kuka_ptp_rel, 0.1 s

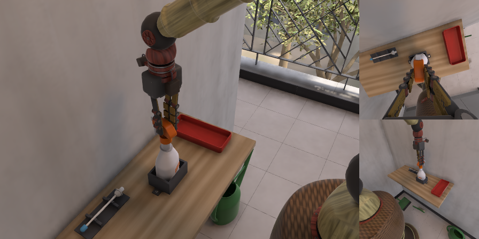R joints 22 2 29 97 0 52 -167, 510 -192 1087, 1 0 -100, -58 -81 -1, 26. Torso joints 259. Base. Camera 316 489 1715, 17 -74 -65, -98 -20 -2

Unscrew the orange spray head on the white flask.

PTP_REL {A1 -0.03, A2 -0.11, A3 0.02, A4 0.11, A5 -0.07, A6 -0.03, A7 -0.03}
GRIP(41.1)
